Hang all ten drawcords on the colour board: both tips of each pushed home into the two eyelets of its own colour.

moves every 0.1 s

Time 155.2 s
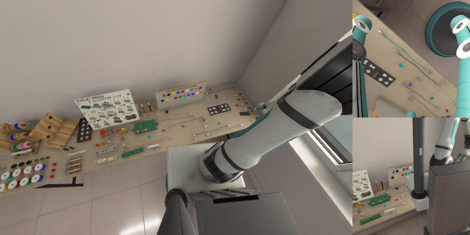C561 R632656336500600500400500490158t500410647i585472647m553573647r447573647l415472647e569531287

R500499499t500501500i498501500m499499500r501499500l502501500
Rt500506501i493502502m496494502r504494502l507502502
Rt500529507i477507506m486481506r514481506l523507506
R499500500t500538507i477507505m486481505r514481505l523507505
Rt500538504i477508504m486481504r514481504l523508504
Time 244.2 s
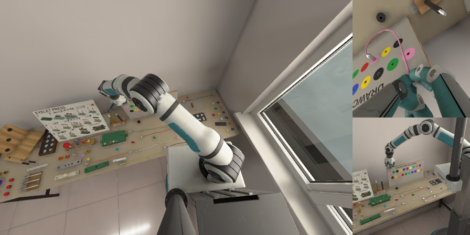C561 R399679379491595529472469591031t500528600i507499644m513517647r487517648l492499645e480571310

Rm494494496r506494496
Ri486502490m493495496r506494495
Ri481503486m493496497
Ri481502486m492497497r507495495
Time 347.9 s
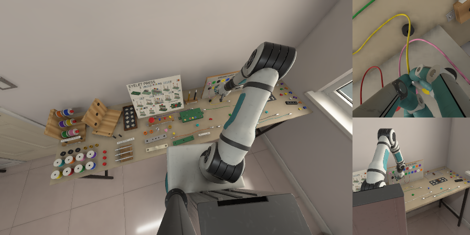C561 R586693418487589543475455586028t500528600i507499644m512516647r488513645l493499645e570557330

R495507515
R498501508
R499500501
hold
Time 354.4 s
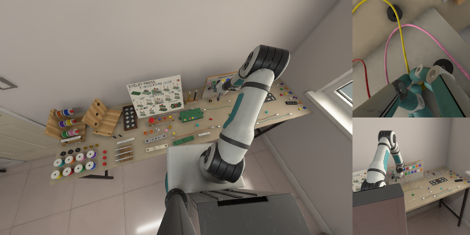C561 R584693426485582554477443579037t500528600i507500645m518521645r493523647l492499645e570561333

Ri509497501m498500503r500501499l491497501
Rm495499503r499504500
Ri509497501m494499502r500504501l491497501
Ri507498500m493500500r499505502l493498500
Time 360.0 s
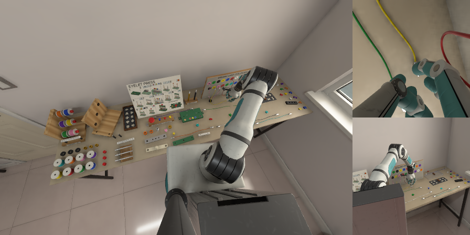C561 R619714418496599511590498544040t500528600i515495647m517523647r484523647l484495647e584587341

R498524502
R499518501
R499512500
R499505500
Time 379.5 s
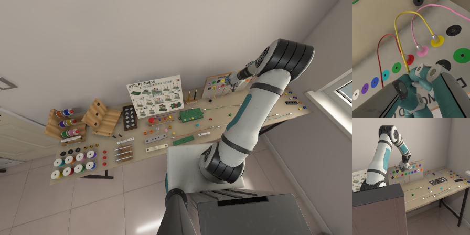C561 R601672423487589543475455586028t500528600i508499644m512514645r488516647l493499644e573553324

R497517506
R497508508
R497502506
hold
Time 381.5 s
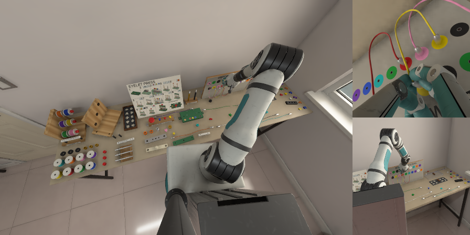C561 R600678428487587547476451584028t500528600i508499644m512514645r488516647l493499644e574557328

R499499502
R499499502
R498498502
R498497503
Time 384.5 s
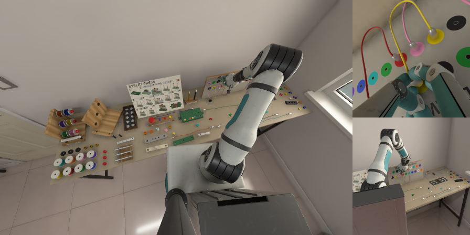C561 R599677431485584553477445580039t500528600i508497645m519522645r486522646l493497645e574558330

R497496512m490496501r503500501
R497498513m487497501r504503502
R497500511m488503501r504509503
R496501510m493510502r502517504
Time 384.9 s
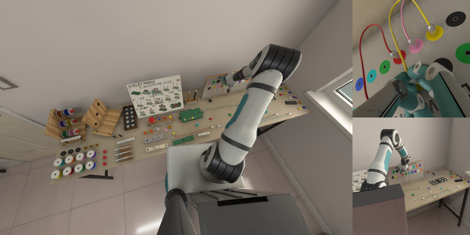C561 R598676433485583553477445580028t500528600i508494645m512515647r488515645l493494645e574558331

R496502511m497516501r501523503
R496501511
R496500512
Rm505506500r498508501
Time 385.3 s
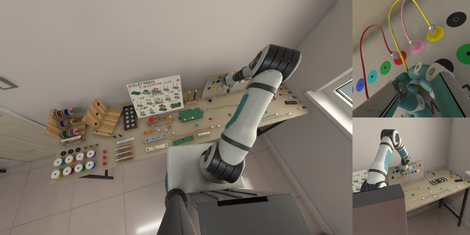C561 R598677433485583553477444580031t500528600i508496645m512517646r489518645l493496645e574559331

Rm508509500r496512502
Rr494517504
R495499511m508514503r494522506
Rm509519506r495524506
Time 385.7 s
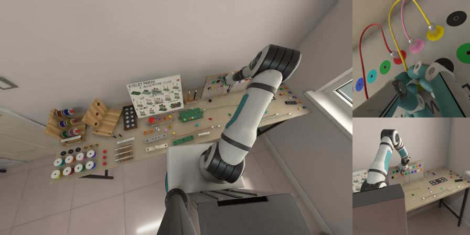C561 R598677434485583554477444580029t500528600i508495645m514515643r490516643l493495645e574559331

Rm508522507r496525506
hold
hold
R497498504500500500500m501506503r496507503
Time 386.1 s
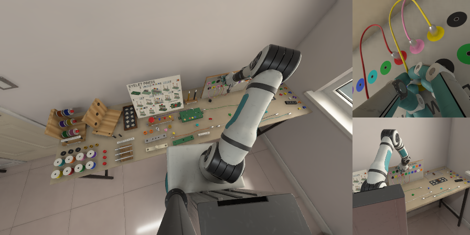C561 R598677433485583554477444580032t500528600i508496645m515517645r490518644l493496645e574559331

R499497497501500500500m501509504r494511504
R499497497m502510504r492513504
R499497498m502511504r493515504
Rm503509504
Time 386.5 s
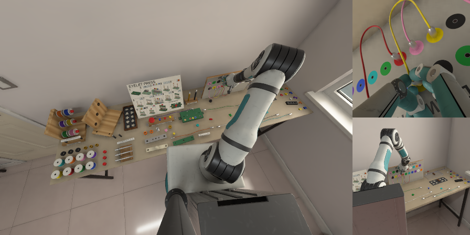C561 R599677430484582555478443579039t500528600i508499644m514523648r486523647l492499645e575557328

Rm504506502r496512503
Ri507496502m504502499r494508502l501499497
Ri508495502m504500497r494504502l491496501
Ri507495502m504498497r494501501l491497501
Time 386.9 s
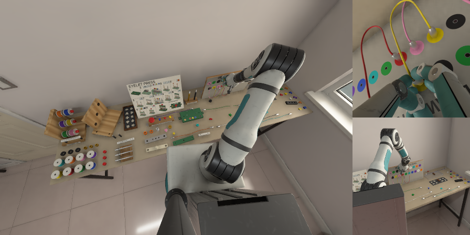C561 R599677430485582555478443579042t500528600i512498645m517524647r484525648l492499643e575557328

Rm501496496r495498500l490497501
Rm498495497r498496499l496499500
Rm496497500r502495498l499500500
Rm497500502r507495498
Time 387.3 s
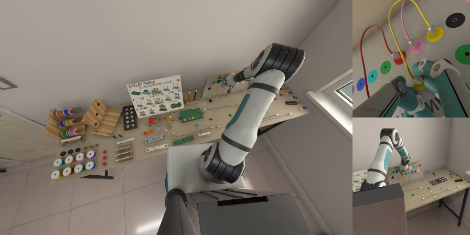C561 R599676431485583554477443579039t500528600i515495647m517519644r480521647l484496644e575557328

Rm499502502r506499499l501500501
Rr503502500l501499501
Rm500501501r500503501l501499502
Rr499502501
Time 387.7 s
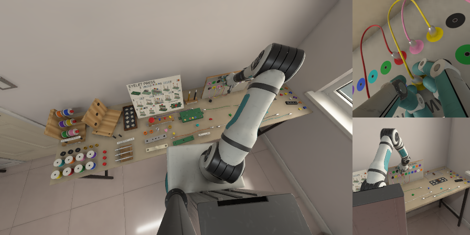C561 R599676431485583554477444579037t500528600i515495647m516521646r486520646l484496646e575557328

Rl500499501
Rr499501500
hold
hold
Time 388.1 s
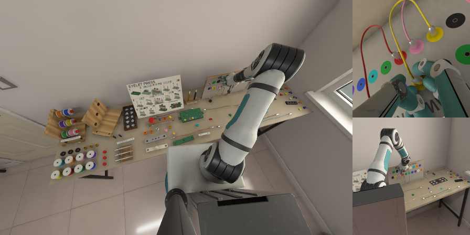C561 R599676431485583554477444579038t500528600i515495647m516521647r485521647l484495647e575557328

R502494489
R506490477500499500500
R512491467498494499500
R517496462496489498500
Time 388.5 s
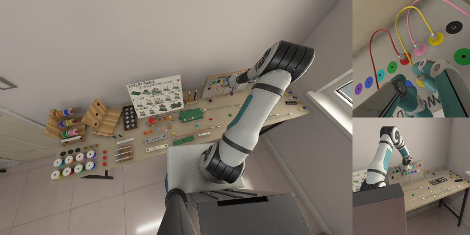C561 R602674422483583553474445579038t500528600i515495647m516521647r485522647l484495647e576553323

R522505463494483498500
R524514466492478497500
R524518468491475495500
R523517469492475494500
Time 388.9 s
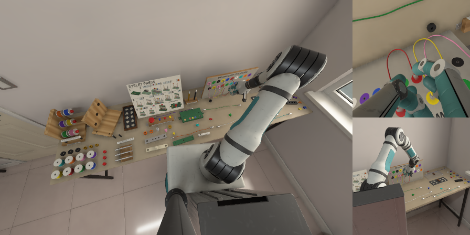C561 R612679407474589537447455572038t500528600i515495647m516521647r485522647l484495647e583556321

R523516468493476494500
R522516467494476494500
R522516467495476493500
R522516467495476492500
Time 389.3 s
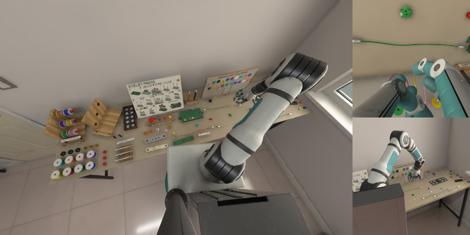C561 R622687392472594519421467551038t500528600i515495647m516521647r485522647l484495647e590561321

R521515467496477491500
R520516466497477491500
R519516466497477491500
R519515466497477491500
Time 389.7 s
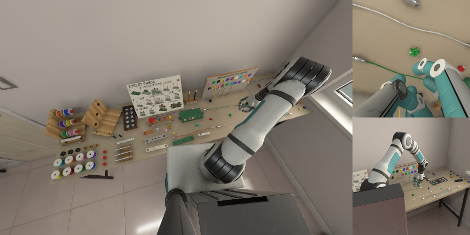C561 R632694378481598505404480520038t500528600i515495647m516521647r485522647l484495647e593563320

R519515467498477491500
R518515467499477492500
R515514470500480492500
R513511474501483493500
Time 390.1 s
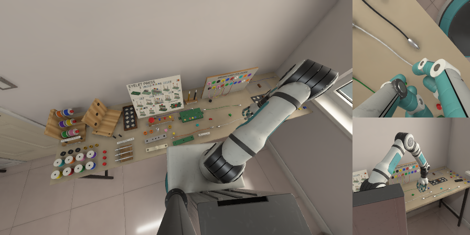C561 R640701364492600499401492487038t500528600i515495647m516521647r485522647l484495647e596563317

R510508479501486494500
R507506484500490496500
R503503491500495498500
hold
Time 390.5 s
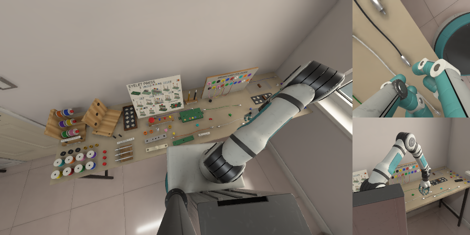C561 R644705357498600500404498472038t500528600i515495647m516521647r485522647l484495647e598562315

hold
hold
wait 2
R499498499
hold
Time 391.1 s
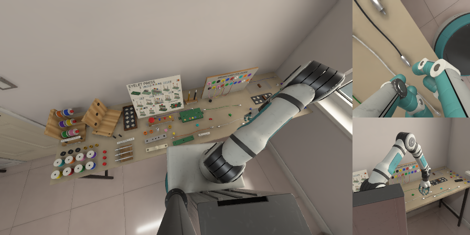C561 R644704357498600500404498472038t500528600i515495647m516521647r485522647l484495647e598562315

hold
hold
hold
R501508504
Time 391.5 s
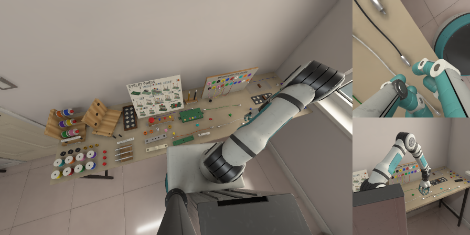C561 R644704357498600500404498472038t500528600i515495647m516521647r485522647l484495647e598562315

R504518509500501499500
R504524511
R504526511
R503526507500501500500
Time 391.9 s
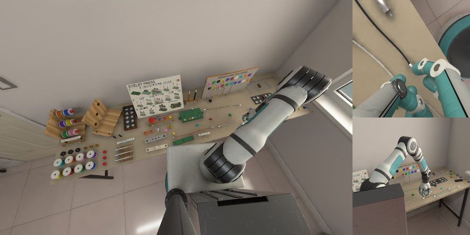C561 R646714362498600499404498472038t500528600i515495647m516521647r485522647l484495647e601571320

R501523503
R499517500
R499511499
R499505499
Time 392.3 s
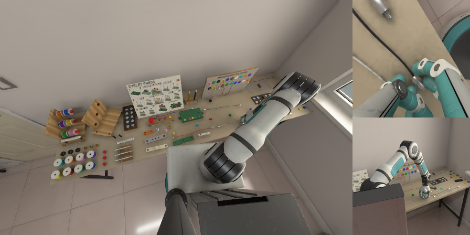C561 R647723363498600499404498473038t500528600i515495647m516521647r484522647l484495647e603578322

R499501499
hold
hold
Rm494492500r506492500
hold
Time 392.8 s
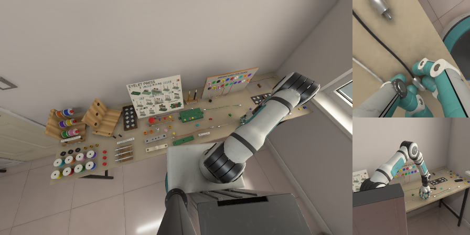C561 R647723363498600499404498473033t500528600i515495647m514518647r487519647l484495647e603578322

hold
Rm495494499r504494499
Rm493494498r506493498
Rm491493496r509492497
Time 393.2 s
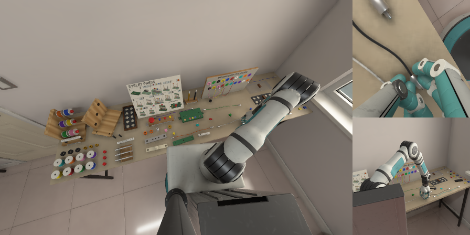C561 R647723363498600499404498473025t500528600i515495647m511512648r488512647l484495647e603578322

Rm489495495r511494496
Rm488498495r512497495
Rm487501494r513501494
hold
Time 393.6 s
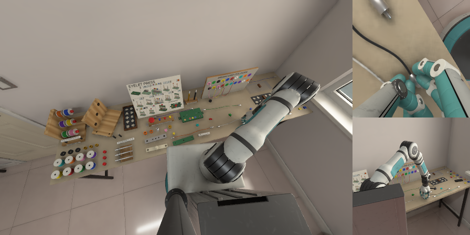C561 R647723363498600499404498473023t500528600i515495647m511511646r489510646l484495647e603578322

hold
hold
R499487499
R499473499
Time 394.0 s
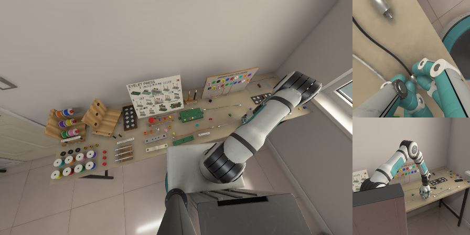C561 R646720363498600499404498473024t500528600i515495647m511512646r489512646l484495647e603577322

R501459500
R503452500500501499500
R507447502
R511446503500502499500
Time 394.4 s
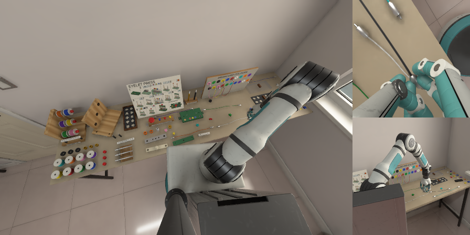C561 R649699364500600500403500474024t500528600i515495647m511512646r489512646l484495647e598564317

R515446504500503499500
R516447504500503499500
R516447504500502499500
R516446504500502499500
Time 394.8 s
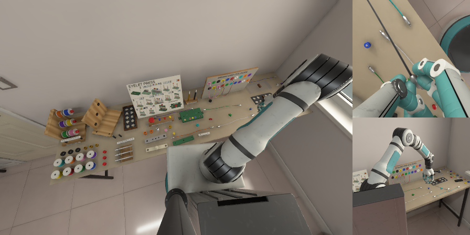C561 R656676366502600500402502478024t500528600i515495647m511512646r489512646l484495647e593555311

R515446504500503499500
R515447504501503499500
R513447504500503499500
R509446504500504499500
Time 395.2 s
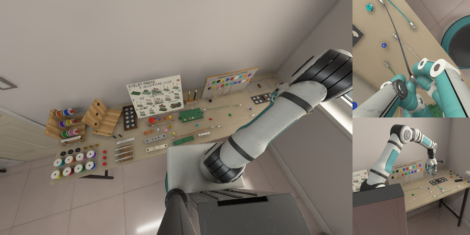C561 R663652369503600500401503483024t500528600i515495647m511512646r489512646l484495647e590550307

R495449503499506500500
R479454502499509502500
R462466501499511503500
R452479498498511504500
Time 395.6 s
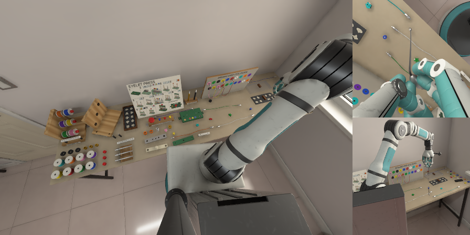C561 R651635369500600498400500497024t500528600i515495647m511512646r489512646l484495647e583543304

R447487497498511505500
R446491497499511505500
R446492497499511505500
R446492497499512506500
